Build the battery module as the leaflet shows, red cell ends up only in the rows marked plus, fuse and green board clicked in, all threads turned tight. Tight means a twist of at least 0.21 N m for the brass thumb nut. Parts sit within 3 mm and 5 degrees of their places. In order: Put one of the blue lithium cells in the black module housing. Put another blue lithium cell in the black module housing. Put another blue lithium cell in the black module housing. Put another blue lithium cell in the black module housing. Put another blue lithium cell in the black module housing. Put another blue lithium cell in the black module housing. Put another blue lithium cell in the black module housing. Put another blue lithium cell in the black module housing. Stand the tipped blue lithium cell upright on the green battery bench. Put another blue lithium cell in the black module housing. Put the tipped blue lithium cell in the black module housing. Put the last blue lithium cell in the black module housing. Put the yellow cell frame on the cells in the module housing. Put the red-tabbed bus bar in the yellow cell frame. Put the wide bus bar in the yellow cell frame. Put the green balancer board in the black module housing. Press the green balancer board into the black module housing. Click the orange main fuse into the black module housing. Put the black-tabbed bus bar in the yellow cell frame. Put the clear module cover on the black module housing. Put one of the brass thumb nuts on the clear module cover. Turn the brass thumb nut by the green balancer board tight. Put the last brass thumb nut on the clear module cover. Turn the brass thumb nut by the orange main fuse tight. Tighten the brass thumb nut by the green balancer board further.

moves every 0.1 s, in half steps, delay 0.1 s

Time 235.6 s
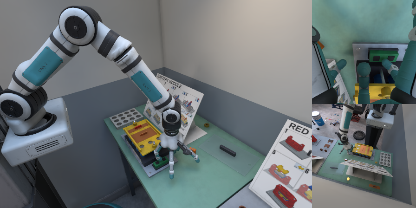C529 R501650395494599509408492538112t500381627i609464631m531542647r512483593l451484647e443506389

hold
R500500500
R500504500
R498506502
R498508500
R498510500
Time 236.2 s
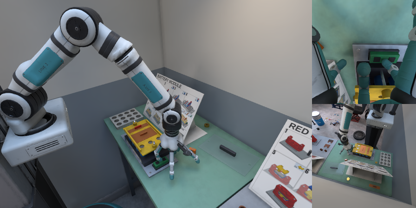C529 R501651395494599509408492538112t500381627i609464631m531542647r512483593l451484647e444507389

R498512500m499499499
R498516500m499498500
R498518500m498498501
R498518500m497497503
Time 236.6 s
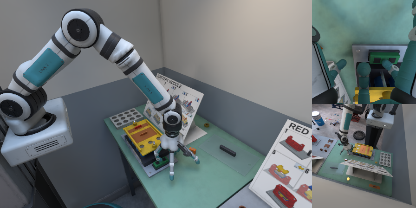C529 R501652395493599508408491538112t500381627i609464631m531542645r512483593l451484647e445509389

R500498500500500498500m496494503
Rm496493503
R500500500503500494500m498493502
Rm500497501
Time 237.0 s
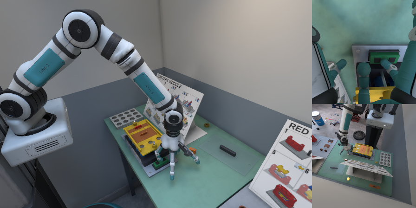C529 R501652395492599507408490538110t500381627i609464631m529540647r512483593l451484647e445509389

Rm501498500
R498504500m502500498
R498500500m504501497
R496488500m504502497
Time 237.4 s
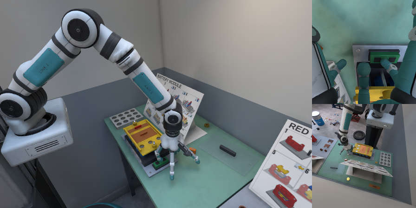C529 R501652395493599508408490538110t500381627i609464631m529540647r512483593l451484647e444508389

R496474500500500496500
R498468500m499501501
R498474500
hold
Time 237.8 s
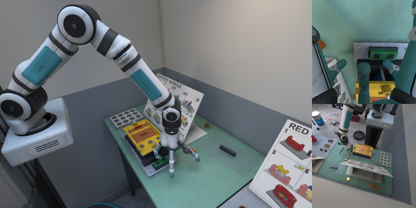C529 R501647395495600508408492538112t500381627i609464631m532542645r512483593l451484647e441504389

hold
hold
Rm499500500
Rt500505505i489504509m492491501l511503501
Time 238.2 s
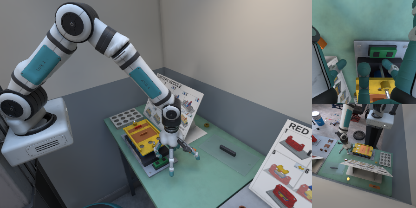C529 R501646396495600508408492538111t500381627i609464631m531541646r512483593l451484647e441504389

Rt500519515i484506511l509503502
Rt500526516i483506511m493490500l510503501
Rt500532515i482506509l511504500
Rt500535511i482506508l512504499
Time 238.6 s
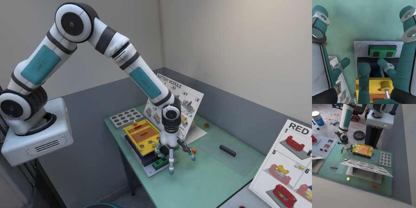C529 R501647396495600508408492538085t500408644i592470642m523531647r512483593l463488648e441504389

Rt500529508i481506507m499498500l512504499
Rt500538502i481506505m499499500
Rt500536498i481506504
Rt500533496i485505502
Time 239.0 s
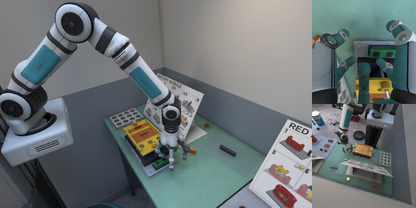C529 R501647396495600508408492538053t500454651i569478650m522530647r512483593l474492647e441504389

Rt500526495i488504500
Rt500523495i492503499
Rt500522494i493502499
Rt500521492i493502498
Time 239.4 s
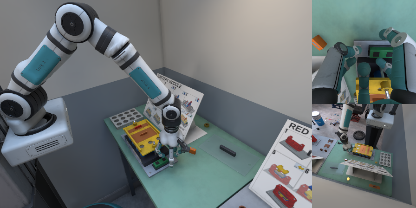C529 R501647396495600508408492538032t500486645i556482650m522530647r512483593l475492647e441504389

R504496500500506500500t500521490i493502498
R518492504502518498500t500519489i494502498
R533492509502532496500i495502498
R547494511504546496500
